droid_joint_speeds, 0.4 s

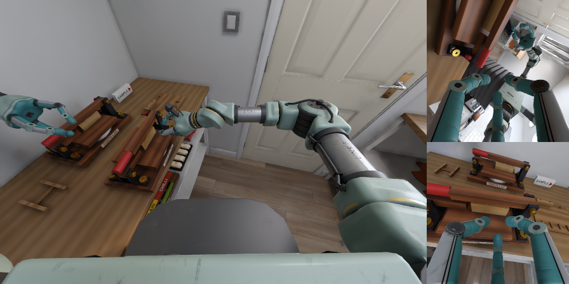R joints 81 15 -94 98 -126 29 -59, 517 189 146, 24 84 -49, 88 -39 -25, 32, tips 0 -24 147, 21 12 147, -21 12 147. L joints 85 72 -79 59 -92 147 -96, 417 443 253, -14 -87 -47, 82 -37 44, 32, tips 0 24 146, 21 -12 146, -21 -12 147. Torso joints 388. Base. Camera 103 2 558, 64 -1 -77, -1 -100 0

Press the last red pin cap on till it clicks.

[-0.16, -0.01, -0.04, -0.16, -0.03, -0.13, -0.12, 0.78, 0.000, 0.000, 0.000, 0.000, 0.000, 0.000, 0.000, 0.000, 0.000, 0.00, 0.00, 0.00, 0.00, 0.00, 0.00, 0.00, 0.78, 0.000, 0.000, 0.000, 0.000, 0.000, 0.000, 0.000, 0.000, 0.000, 0.000, 0.000, 0.000, 0.000]
